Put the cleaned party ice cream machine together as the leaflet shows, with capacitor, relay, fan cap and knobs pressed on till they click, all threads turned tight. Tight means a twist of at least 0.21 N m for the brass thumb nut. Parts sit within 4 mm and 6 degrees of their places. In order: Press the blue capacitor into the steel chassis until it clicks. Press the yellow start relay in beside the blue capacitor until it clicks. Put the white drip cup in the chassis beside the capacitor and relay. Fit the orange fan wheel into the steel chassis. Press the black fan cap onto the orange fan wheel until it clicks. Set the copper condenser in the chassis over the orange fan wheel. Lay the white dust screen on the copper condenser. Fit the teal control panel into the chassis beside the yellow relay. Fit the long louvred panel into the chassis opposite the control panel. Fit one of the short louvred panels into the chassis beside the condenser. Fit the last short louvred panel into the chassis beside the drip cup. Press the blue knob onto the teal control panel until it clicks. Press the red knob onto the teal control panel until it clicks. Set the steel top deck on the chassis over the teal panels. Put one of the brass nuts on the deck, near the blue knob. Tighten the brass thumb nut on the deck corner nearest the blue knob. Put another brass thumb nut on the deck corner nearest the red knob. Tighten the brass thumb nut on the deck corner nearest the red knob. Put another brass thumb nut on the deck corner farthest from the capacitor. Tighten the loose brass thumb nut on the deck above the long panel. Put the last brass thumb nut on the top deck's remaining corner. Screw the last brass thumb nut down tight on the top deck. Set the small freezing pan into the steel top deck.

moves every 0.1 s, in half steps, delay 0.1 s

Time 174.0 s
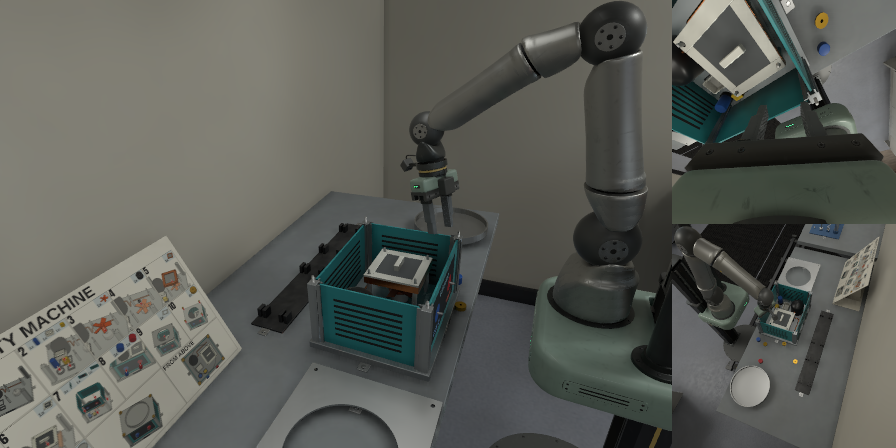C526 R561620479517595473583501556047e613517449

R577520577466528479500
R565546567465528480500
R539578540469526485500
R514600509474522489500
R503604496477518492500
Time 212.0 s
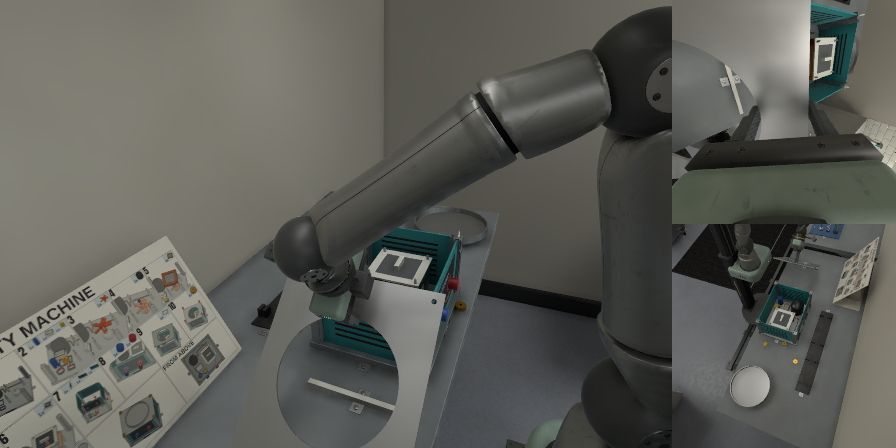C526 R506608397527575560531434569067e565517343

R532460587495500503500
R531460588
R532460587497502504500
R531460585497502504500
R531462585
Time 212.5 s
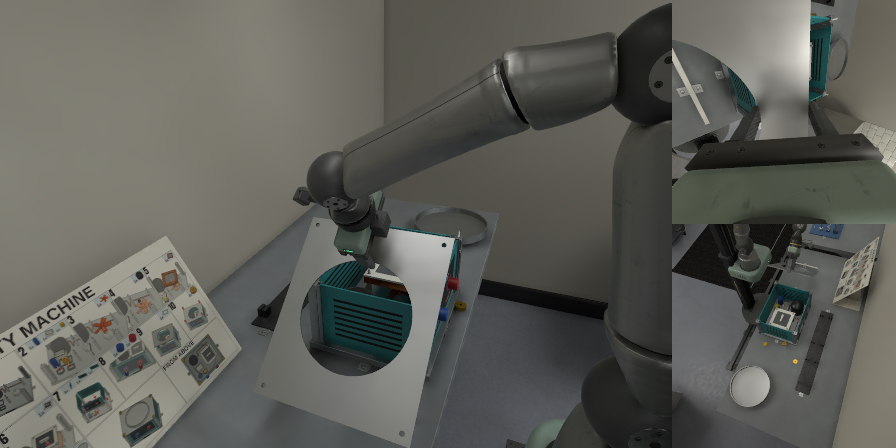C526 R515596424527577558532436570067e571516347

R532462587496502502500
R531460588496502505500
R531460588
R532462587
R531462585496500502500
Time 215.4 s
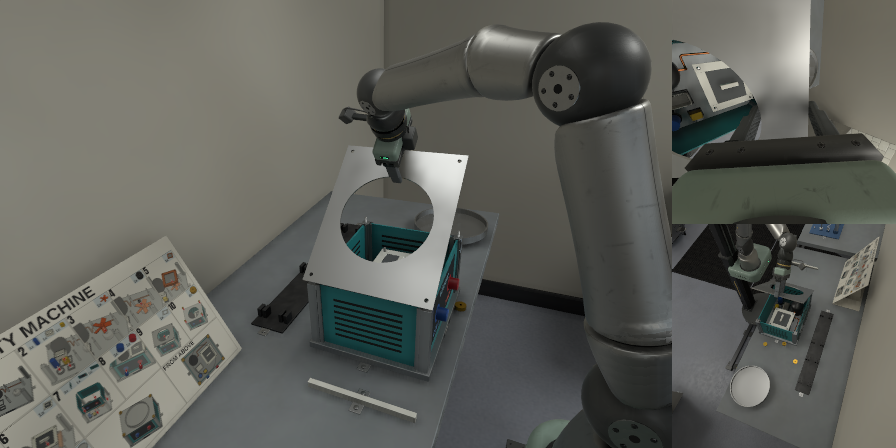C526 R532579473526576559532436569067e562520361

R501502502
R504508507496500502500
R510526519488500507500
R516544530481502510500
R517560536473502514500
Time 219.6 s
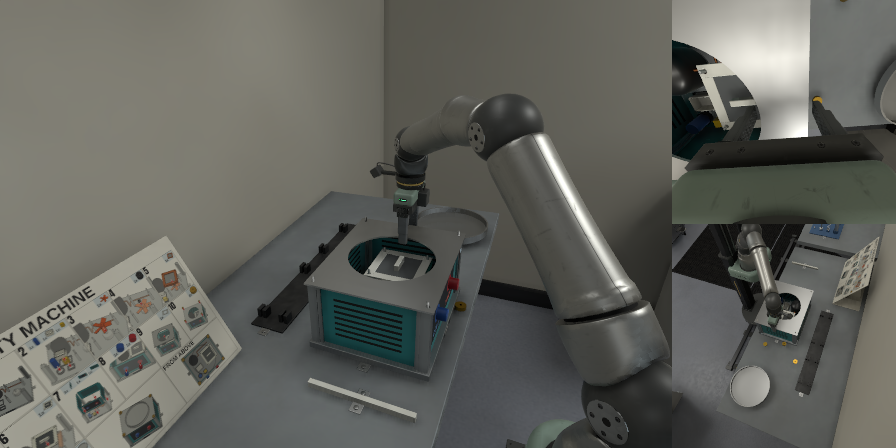C526 R539630488500600502542499591080e559543403

R500486500
R500478500
R500476500
R500484500
R500494500
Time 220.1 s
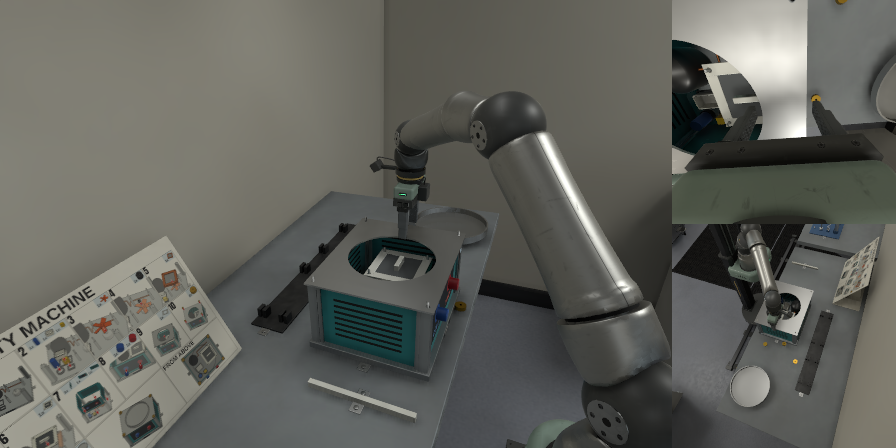C526 R539625488500600502542499591080e559542402

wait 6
R499500503
hold
hold
hold
R505484502500494500463
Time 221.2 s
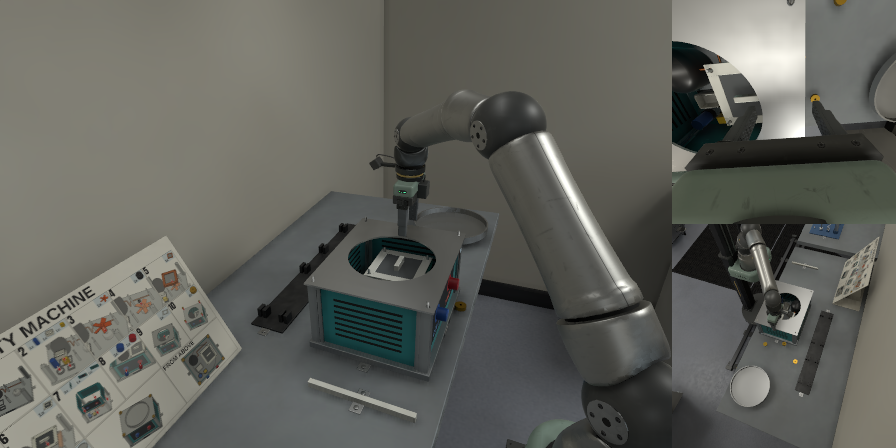C526 R539625488500600502542499591080e559543402

R515470508500484500500
R545470526500466500500
R573480543498448501500
R588496551497436499500
R585514550499432498500
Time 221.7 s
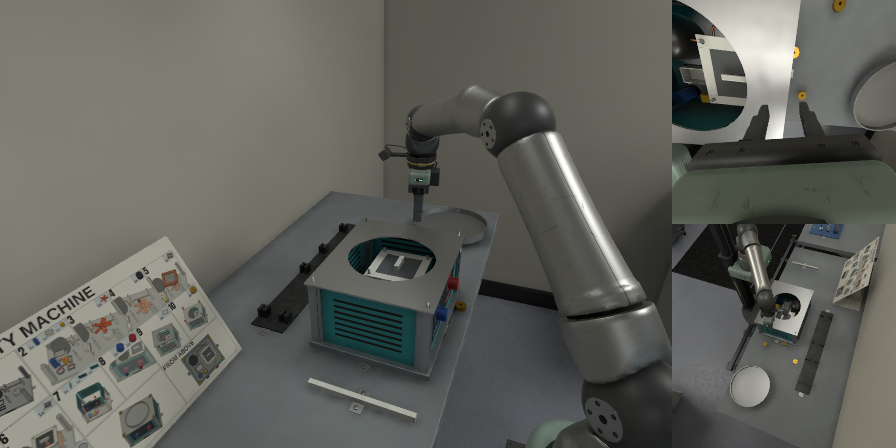C526 R551619495499600501511499599043e568546408

R560548536500430500500
R536576522500430500500
R516598509502432499500
R504608503502438499500
R499594498500452500500
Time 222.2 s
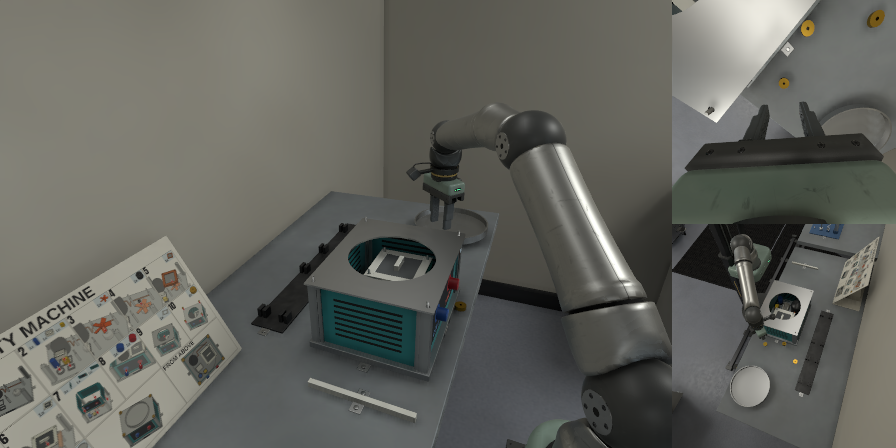C526 R563635502500600500453500588043e574553416

R499572498500468500500
R500556500502482499500
R498546501502490499500
R500534500500494500500
R502520499
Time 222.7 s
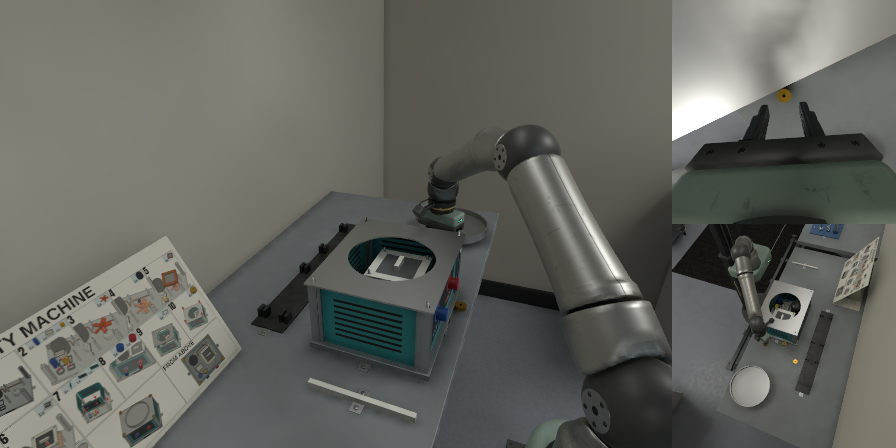C526 R562654502500600500430500571043e575560420

R500508500
hold
hold
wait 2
R501506502
R501516502
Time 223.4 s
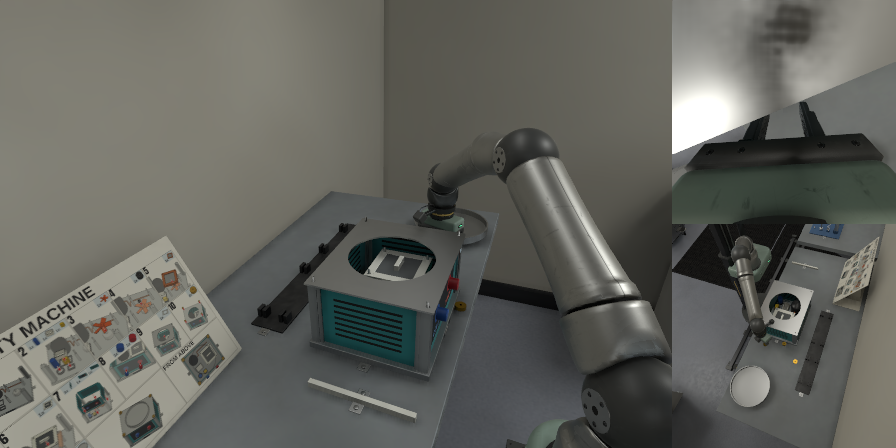C526 R563658502500600500429500571043e576561421

R501530502
R500540500
R500542500
R500536500
R500526500
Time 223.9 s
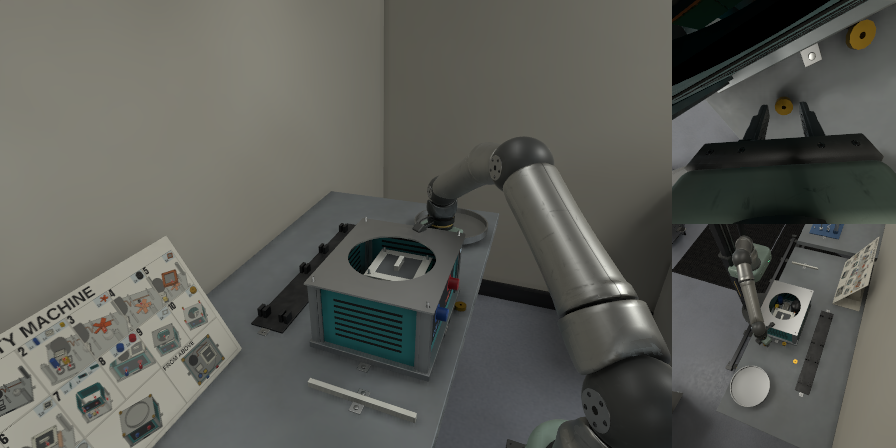C526 R563667503500600500429500571043e575566424

R500516500
R500508500
hold
R500500500
hold
R500500500500500500460
R500500500500500500460
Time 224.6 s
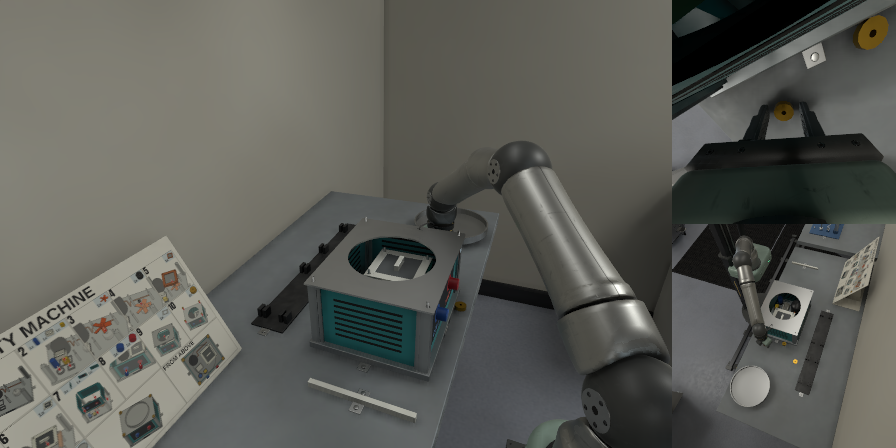C526 R563670503500600500429500571043e575567425

R500500500500500500465
hold
R500498500
R500486500
R500470500
R500452500
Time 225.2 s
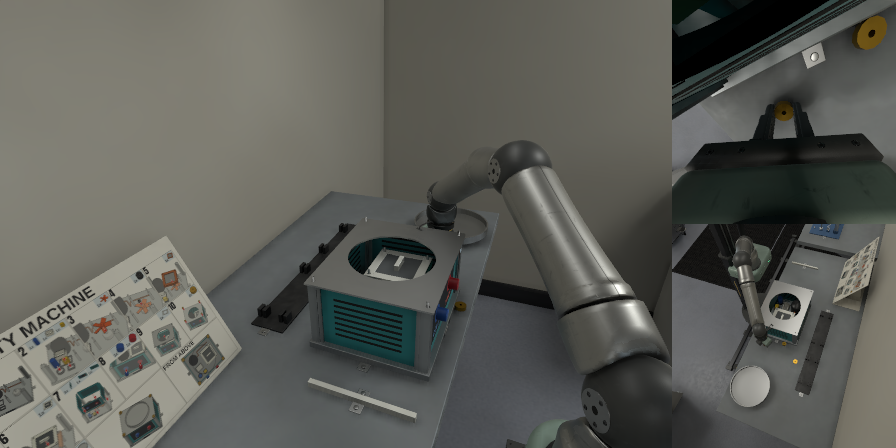C526 R563668503500600500429500571025e575565424

R500440500
R500436500
R500438500
R500434500
R500426500
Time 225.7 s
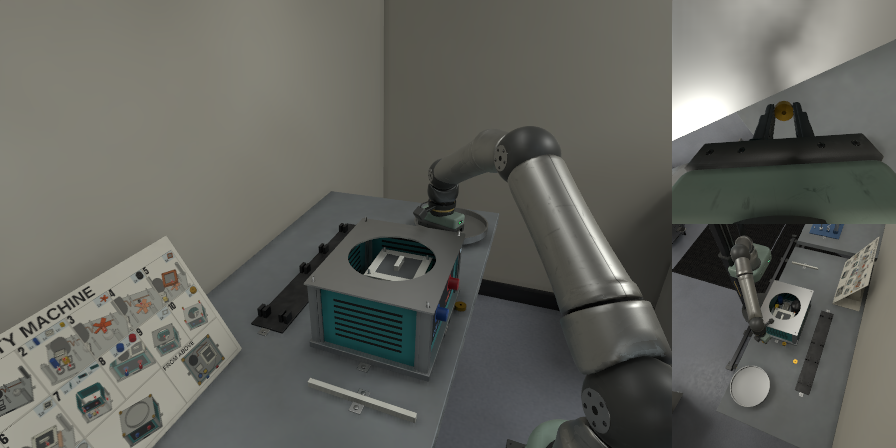C526 R563651503500600500429500571025e576558419

R498408496498498501500
R496388488498494501500
R490388464500490500500
R482402440500486500500
R472432413500486500500
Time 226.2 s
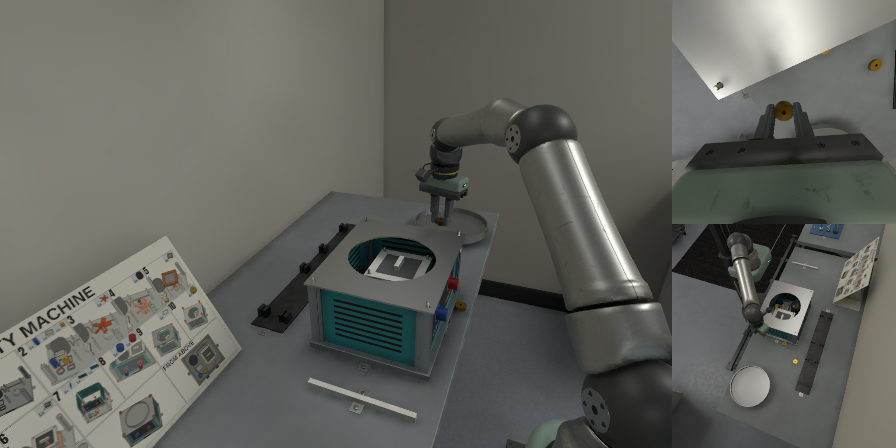C526 R561624497500600500425500566025e577544408

R467460391499486498500
R463482379497486499500
R463496379498488501500
R463502379498488501500
R462500377500488500500
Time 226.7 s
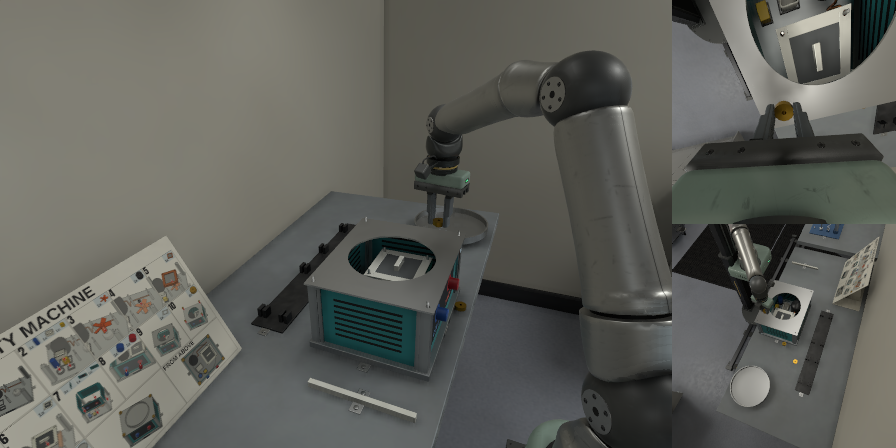C526 R552616466500600500417500556025e577525382

R461500378499488498500
R463500379497488499500
R463500379498488501500
R463500379500490500500
R464500385500492500500
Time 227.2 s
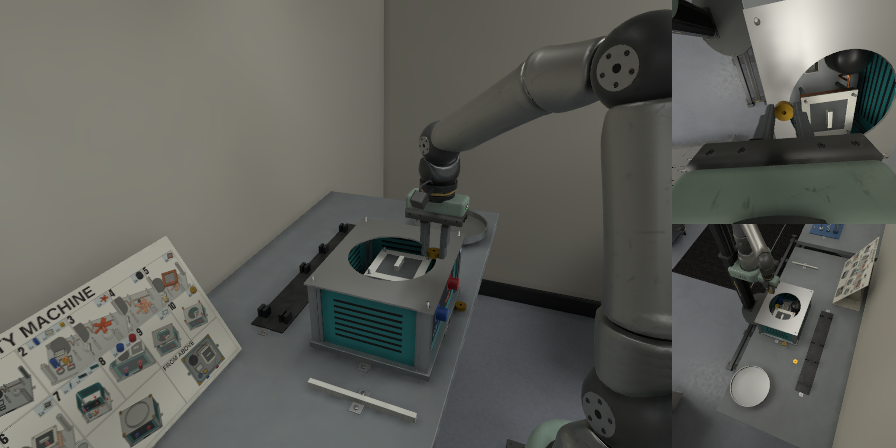C526 R543616432500600500411500546025e578517356

R469502399497494499500
R479512430497496499500
R487522462
R494522485498498501500
R498516496
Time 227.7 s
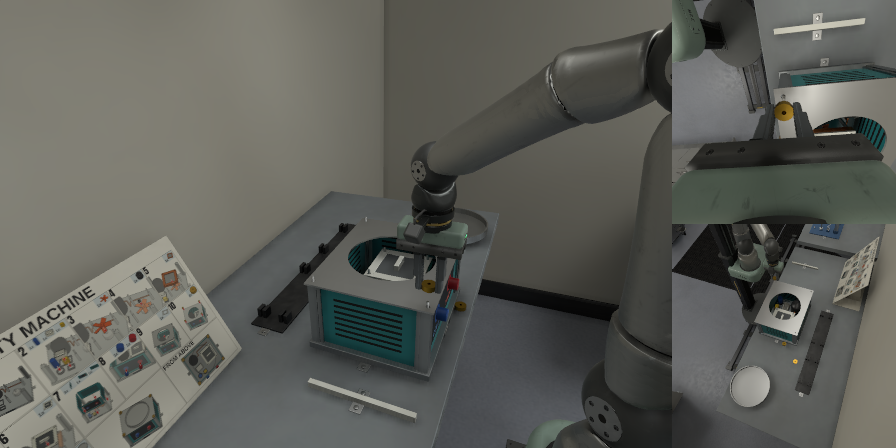C526 R537619412501600500409501542025e580516347

R499508503
hold
R500500500
hold
hold
hold
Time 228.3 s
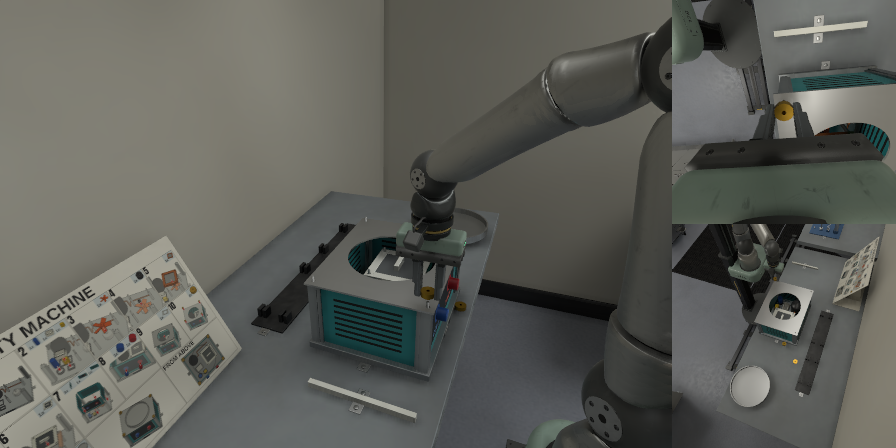C526 R537621412500600500409500542025e580516347

hold
R502506499
R502512499501500502500
R500514500
R500514500
R500508500
hold
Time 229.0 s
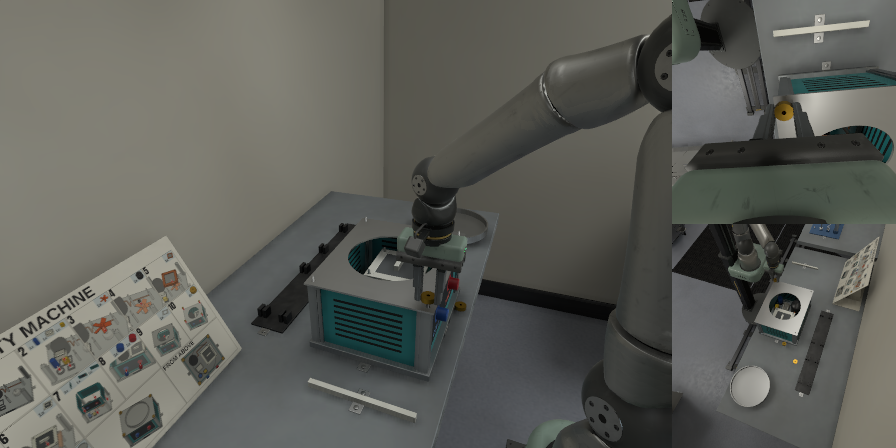C526 R537624412500600500409500542025e579516349

hold
R500506500
R501510502500508500500
R501506502500546500500
R502502499500588500500
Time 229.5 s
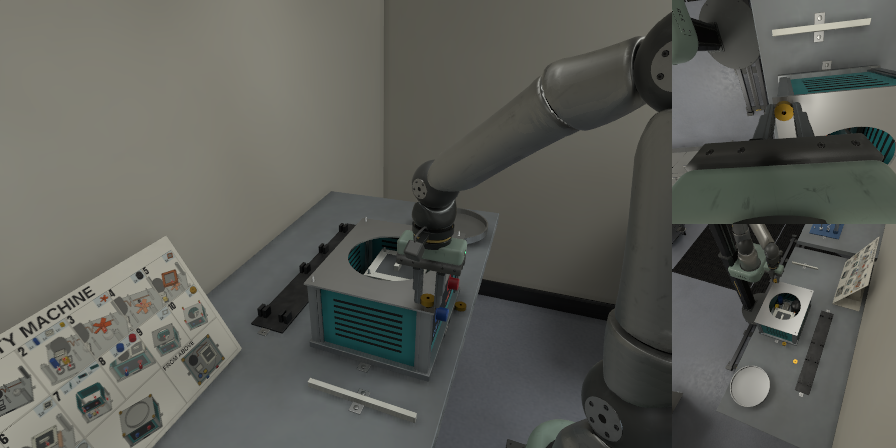C526 R537625412500600500413500549025e579516349

R502502499500604500500
R502502499499606498500
R502502499499608498500
R502502499500608500500
R502502499500608500500
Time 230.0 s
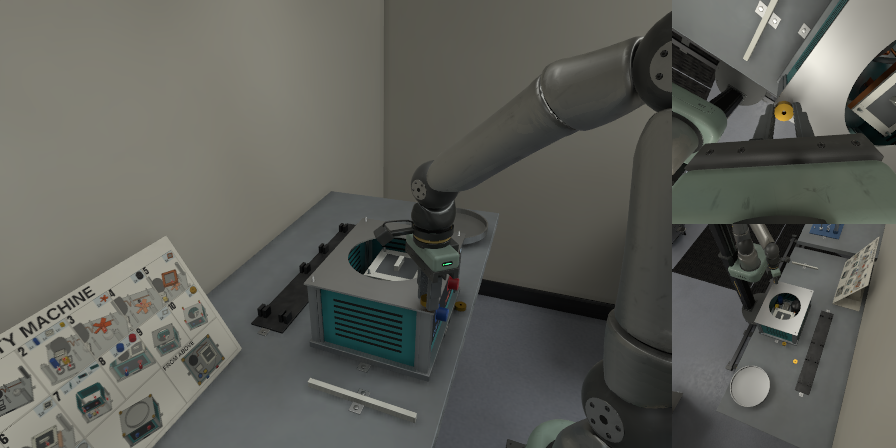C526 R537625412500600500483500599025e579516349

R502502499500608500500
R500502500500608500500
R502502499500608500500
R503502501500608500500
R503502501498608501500
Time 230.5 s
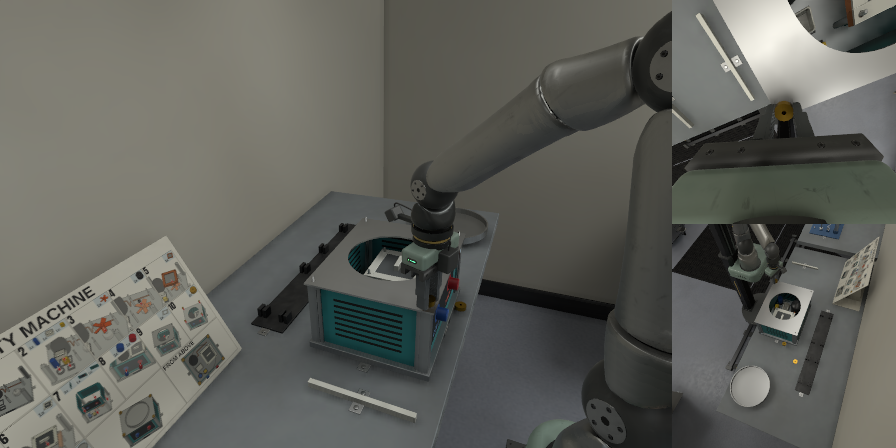C526 R537625412500600500583500556025e579516349

R502502499500606500500
R502502499500608500500
R502502499500608500500
R503502501500608500500
R503502501500608500500
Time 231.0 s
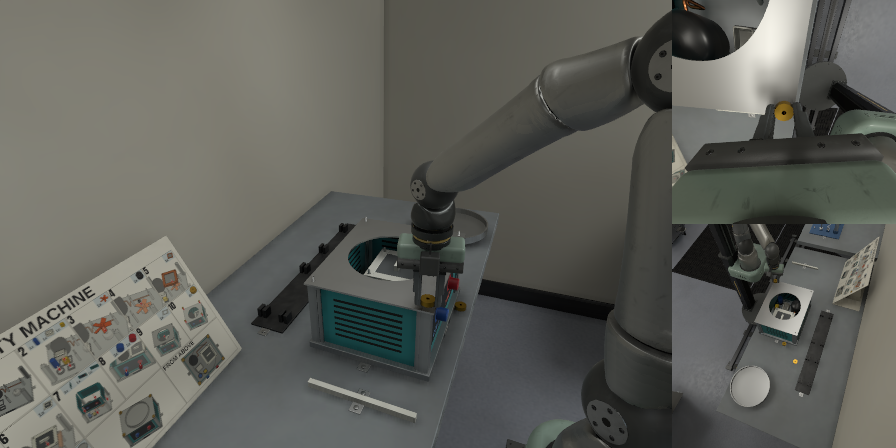C526 R537625412500600500590500457025e579516349

R503502501500608500500
R502502499500608500500
R502502499500606500500
R502502499500606500500
R503502501500608500500
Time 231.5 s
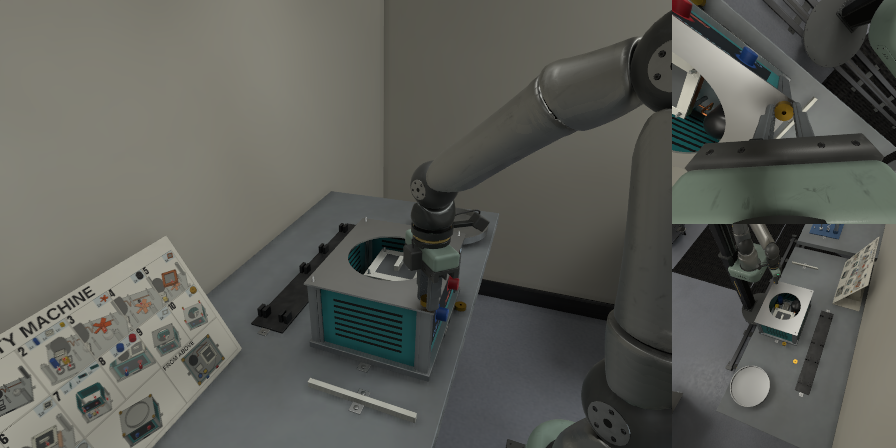C526 R537625412500600500509500400025e579516349

R503502501500608500500
R502502499500600500500
R502502499500562500500
hold
R502502499500504500500
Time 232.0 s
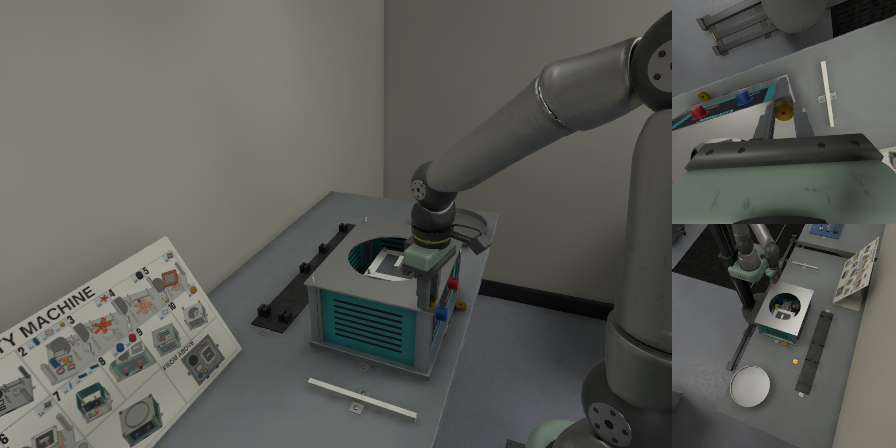C526 R537625412500600500436500423025e579516349

hold
hold
R502502499500450500510
R502502499500402500509
R500502500500388500500
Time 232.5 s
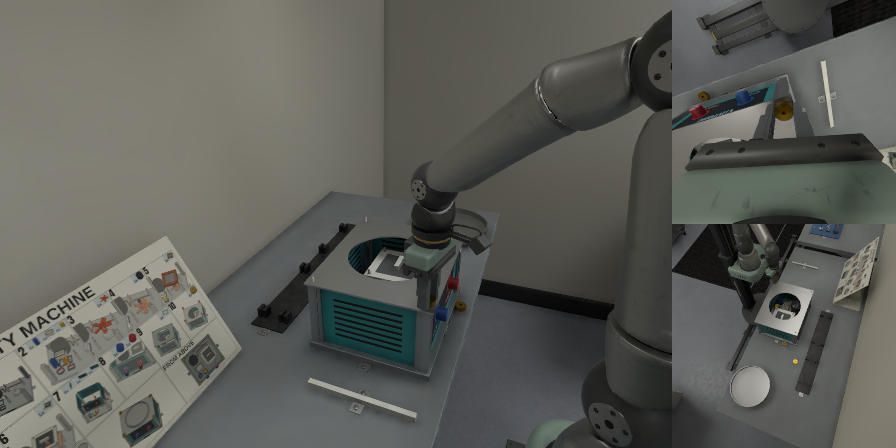C526 R537626412500600500456500410035e579516349

R500500500500388500500
R500500500500388500500
R500500500500388500500
R500500500500388500500
R500500500500388500500
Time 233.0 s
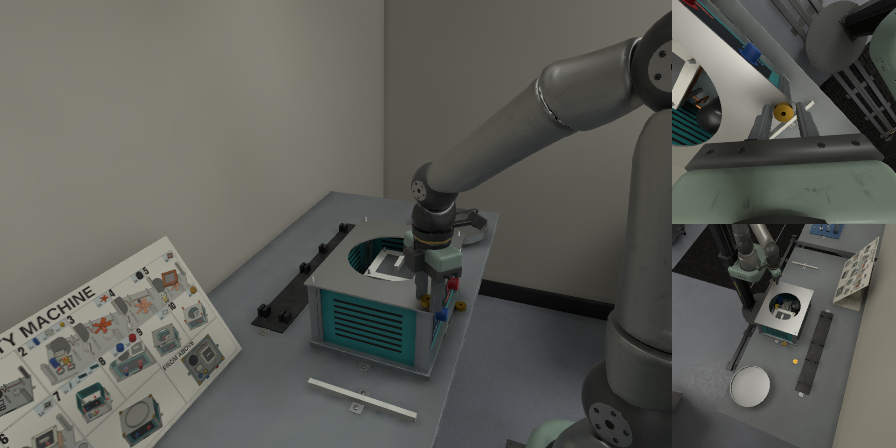C526 R537626412500600500559500419034e579516349

R500500500500388500500
R500500500500388500500
R500500500500388500500
R500500500499388498500
R498500501499388498500
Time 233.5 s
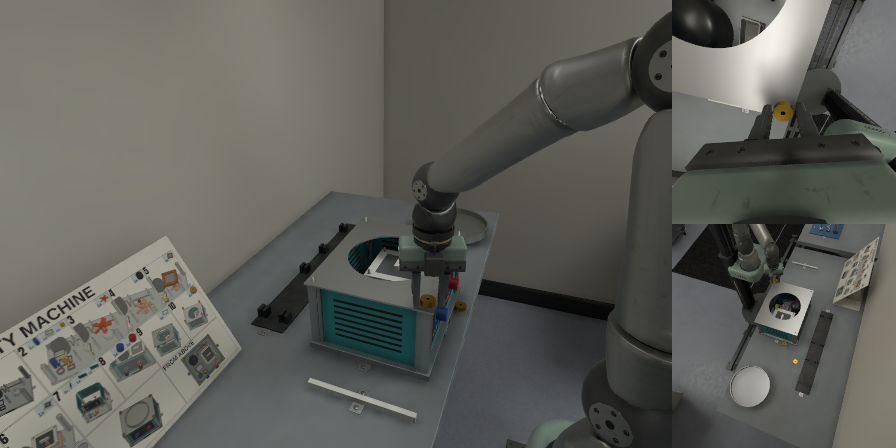C526 R537626412500600500599500514034e579516349

R498500501500388500500
R500500500500388500500
R502500499500388500500
R500500500500388500500
R500500500500388500500
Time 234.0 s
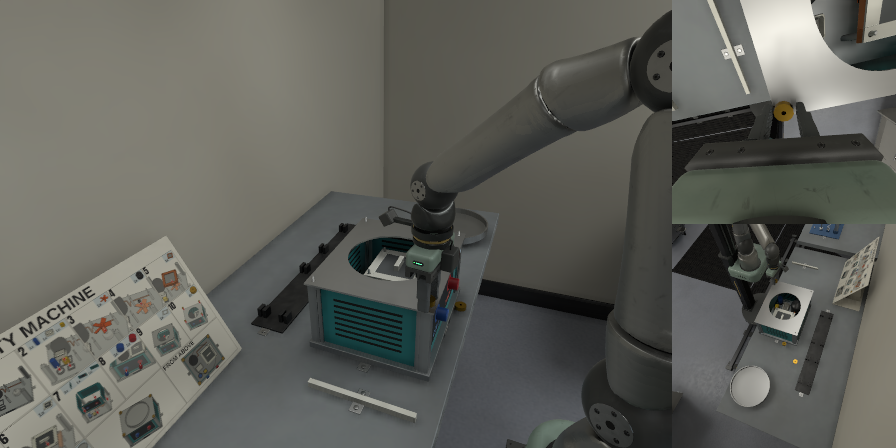C526 R537626412500600500535500594034e579516349

R500500500500388500500
R500500500500388500500
R500500500500388500500
R500500500500390500500
R500500500500388500500
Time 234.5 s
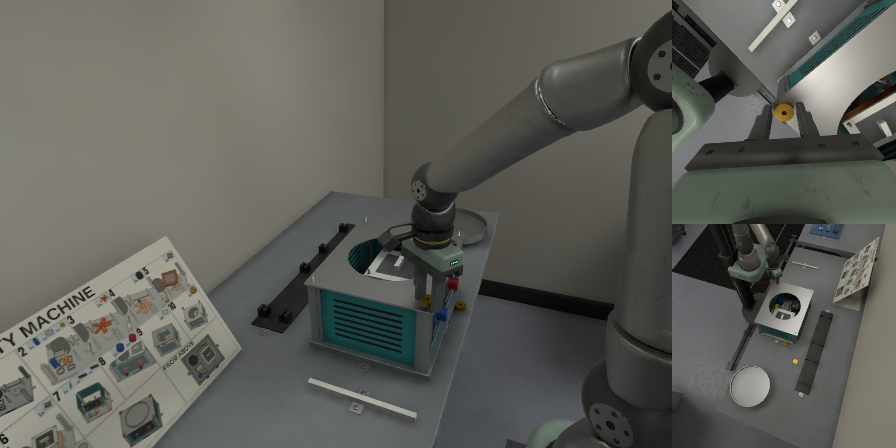C526 R537626412500600500434500575034e578516349

R500500500500388500500
R501500502500388500500
R501500502500396500500
R500500500500436500500
hold
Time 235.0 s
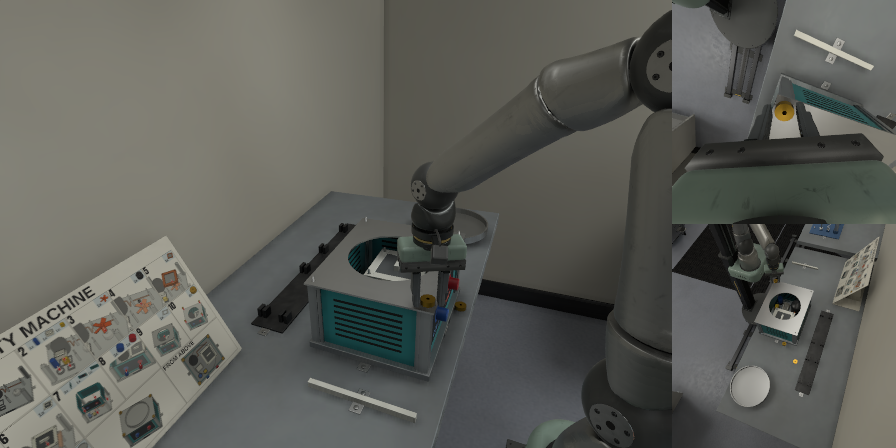C526 R537626412500600500401500490034e578516350

hold
hold
R500500500500548500466
R500500500500596500500
R502500499500610500500
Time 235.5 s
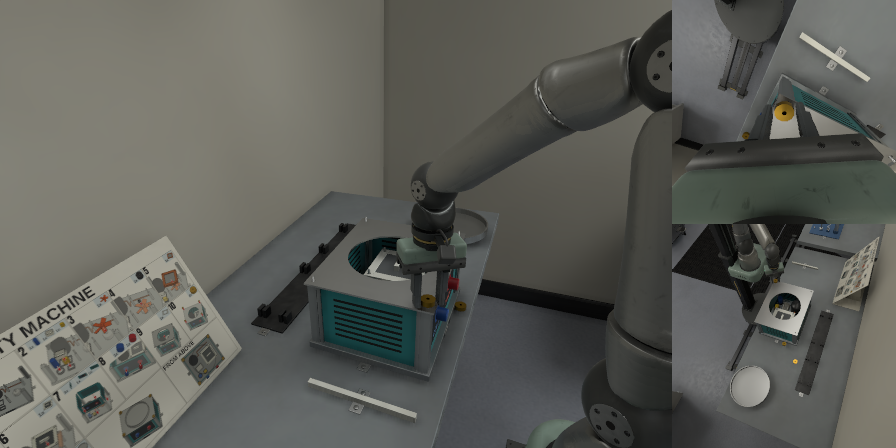C526 R537626412500600500400500496026e578516350

R502500499500612500500
R502500499500612500500
R500500500500612500500
R500500500500612500500
R500500500500612500500
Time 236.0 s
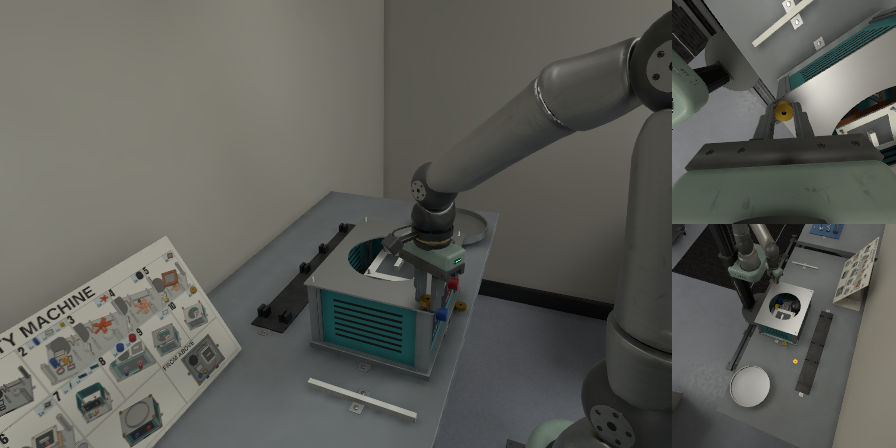C526 R537626412500600500448500586025e578516350

R500500500500612500500
R500500500500612500500
R500500500500612500500
R500500500500612500500
R501500502500612500500
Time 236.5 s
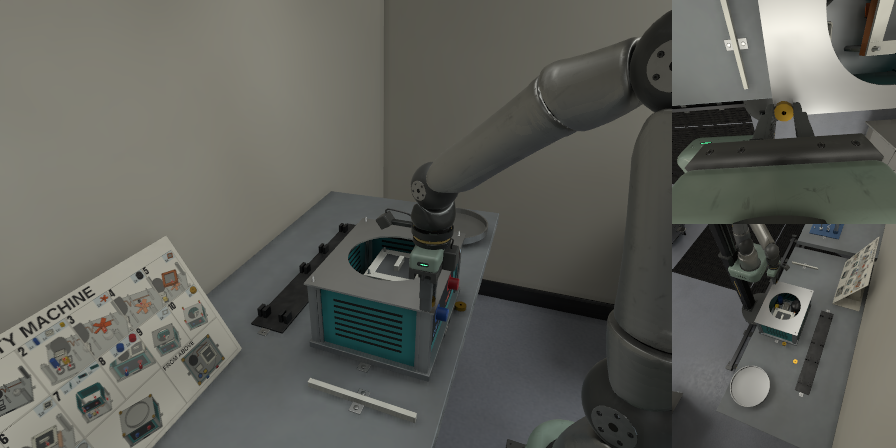C526 R537626412500600500560500580025e578516349

R501500502500612500500
R501500502500612500500
R501500502500612500500
R501500502500612500500
R503500501500612500500
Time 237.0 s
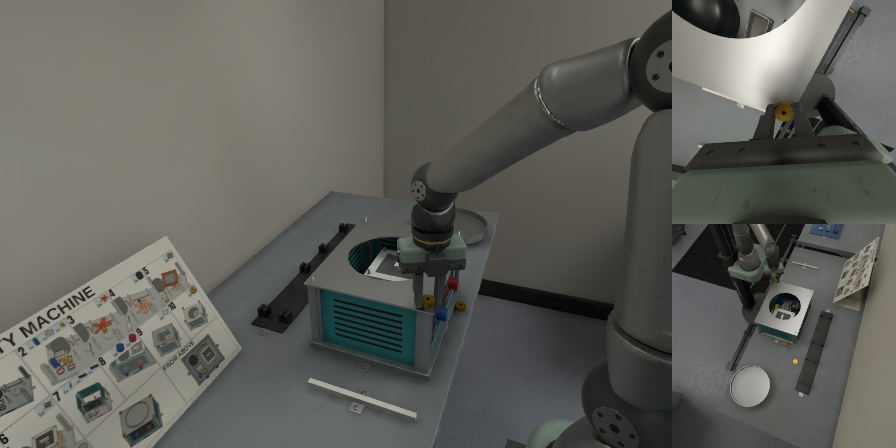C526 R537626412500600500599500485025e578516350

R503500501500612500500
R503500501500612500500
R503500501500612500500
R503500501500612500500
R503500501500612500500
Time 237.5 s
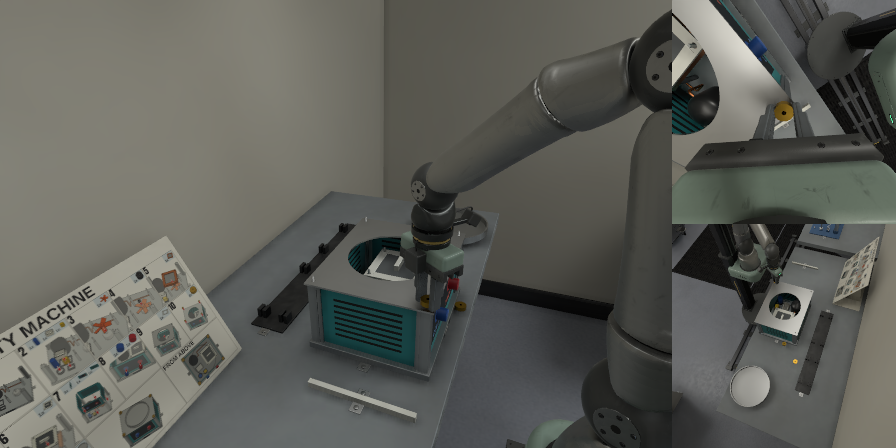C526 R537626412500600500533500406025e578516349

R503500501500612500500
R503500501500612500500
R502500499500604500500
R502500499500564500500
R502500499500522500500
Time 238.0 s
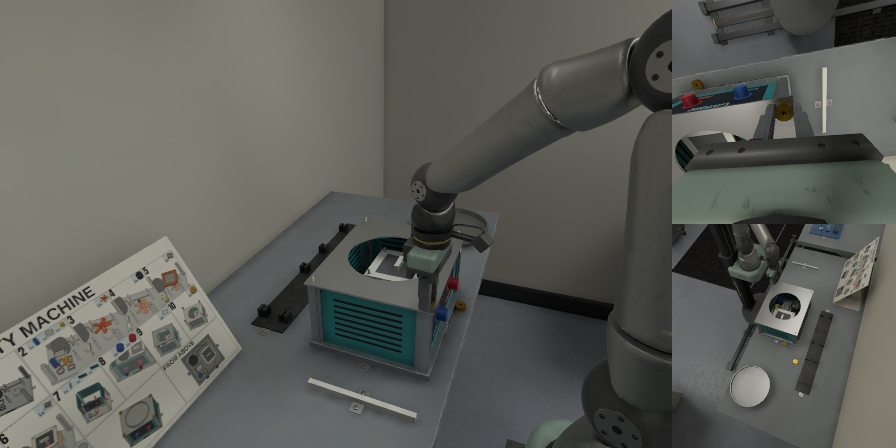C526 R537626412500600500438500421025e578516349

hold
hold
R502500499500450500510
R502500499500402500509
R502500499500388500500
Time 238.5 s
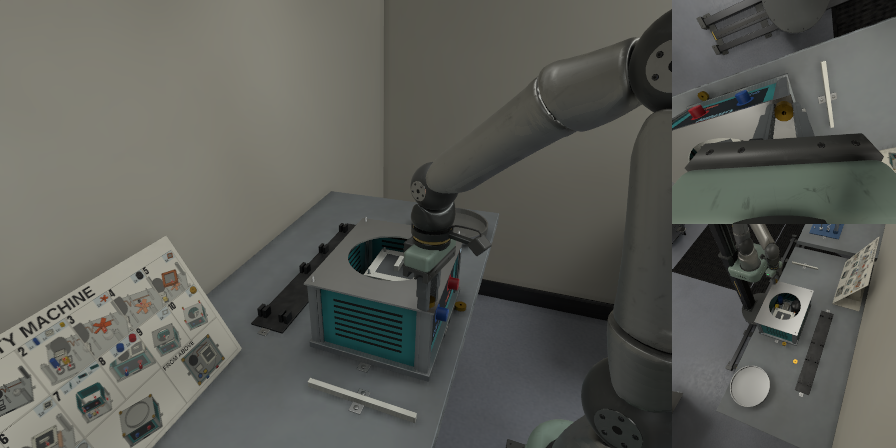C526 R537626412500600500456500410035e578516349

R500500500500388500500
R500500500500388500500
R500500500500388500500
R500500500500388500500
R500500500499388498500
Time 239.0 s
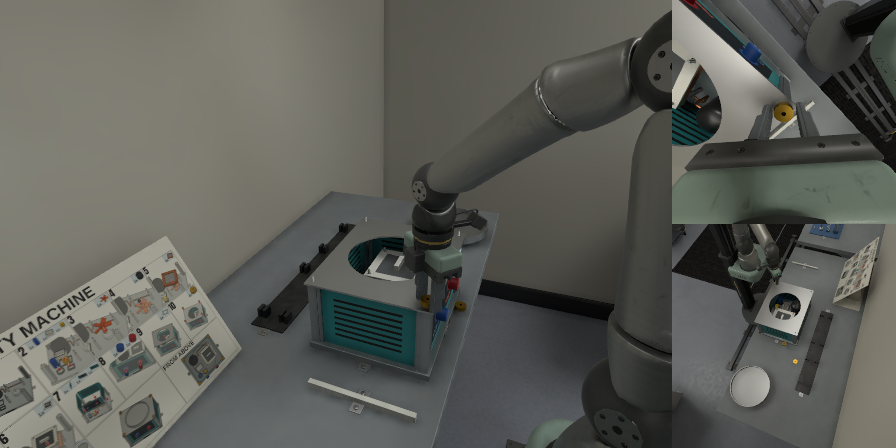C526 R537626412500600500559500419034e578516349

R500500500499388498500
R498500501500388500500
R500500500500388500500
R500500500500388500500
R500500500500388500500
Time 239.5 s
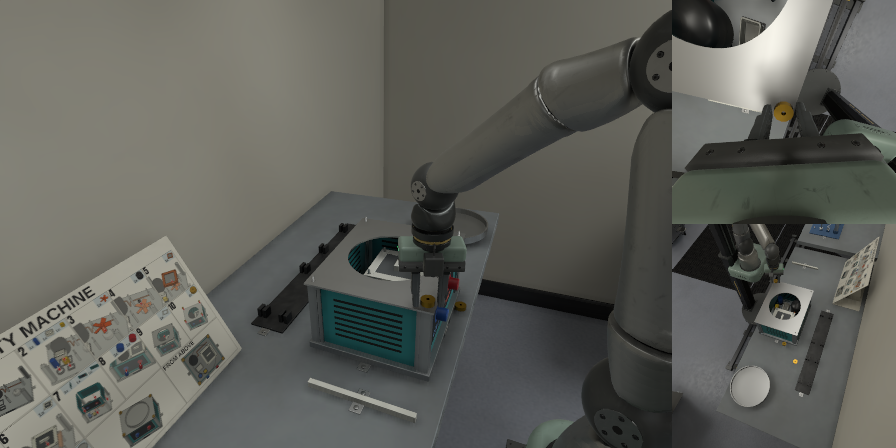C526 R537626412500600500599500514034e578516349

R500500500500388500500
R500500500500388500500
R500500500500388500500
R500500500500388500500
R500500500500390500500
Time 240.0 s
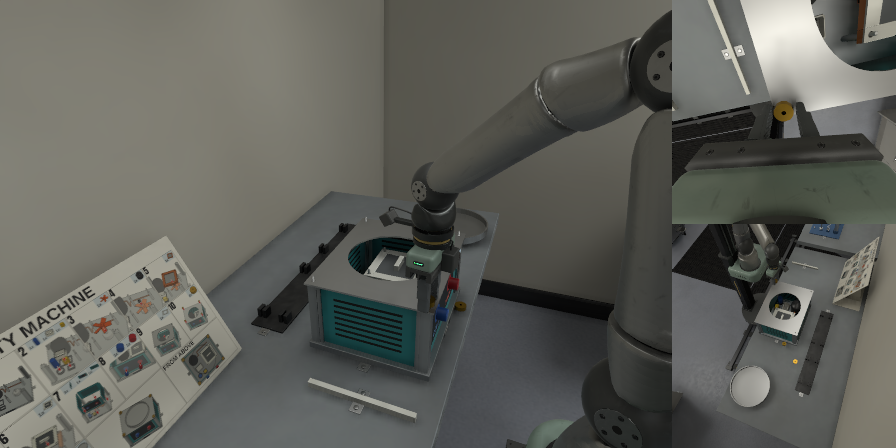C526 R537626412500600500535500594034e578516349

R500500500500388500500
R500500500502388499500
R500500500502388499500
R500500500500388500500
R500500500500388500500
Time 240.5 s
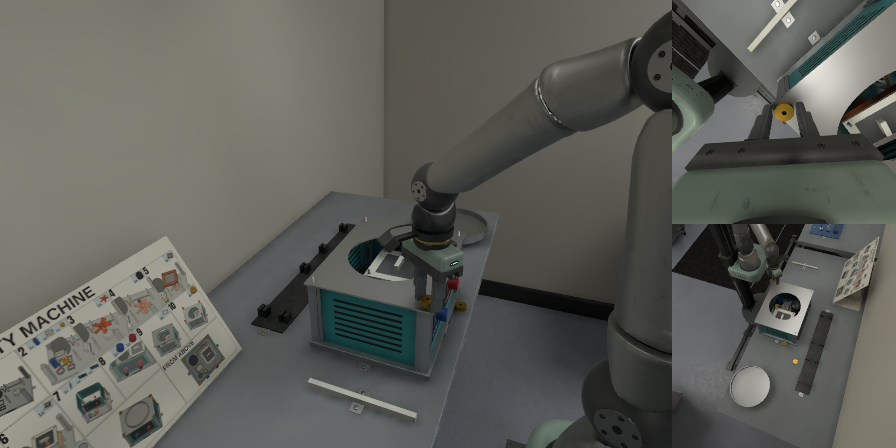C526 R537626412500600500442500582034e578516349

R500500500500388500500
R500500500500388500500
R500500500500396500500
R500500500500436500500
hold
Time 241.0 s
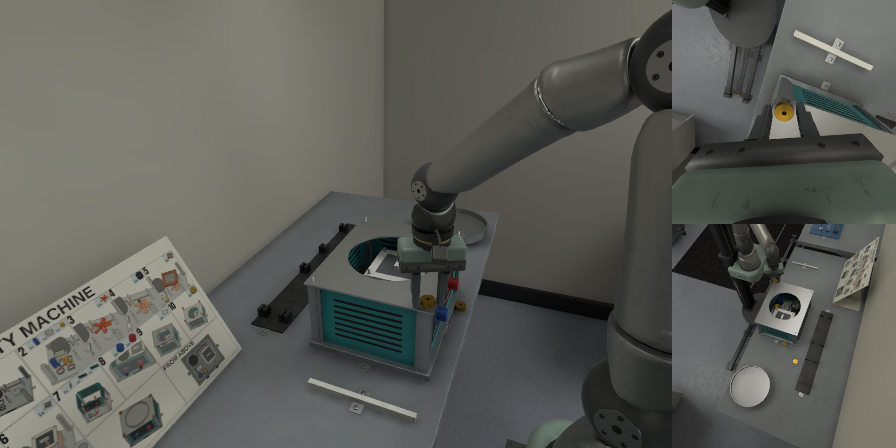C526 R537626412500600500401500484034e578516349

R500500500500498500500
hold
R500500500500508500466
R500500500500548500500
R500500500500590500500
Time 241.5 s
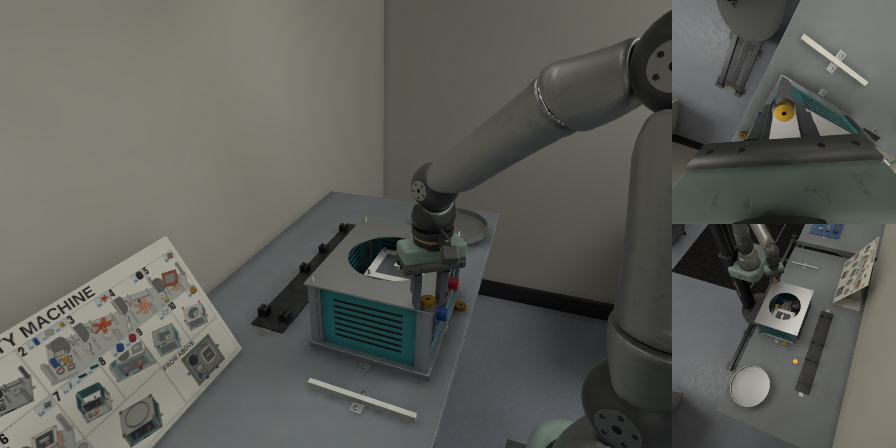C526 R537626412500600500401500488026e578516349

R500500500500608500500
R500500500500612500500
R502500499500614500500
R502500499500612500500
R502500499500612500500
